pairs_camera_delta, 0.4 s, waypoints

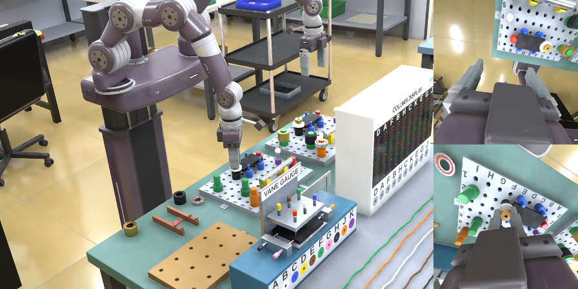R 57 54 1676, 9 89 45, 13 -46 88, 22. L 345 -273 1946, 9 89 46, -67 39 -63, 94. Base. Camera 892, -10 -89 -46

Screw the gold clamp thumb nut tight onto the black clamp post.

R: position x=-1 y=+0 z=+0 rotation rx=-0.9 ry=-6.8 rz=-3.6 grip=+10 | L: position x=-1 y=+0 z=-1 rotation rx=+0.0 ry=+0.0 rz=-0.1 | base forward=+0 left=+0 turn_left=+0.0
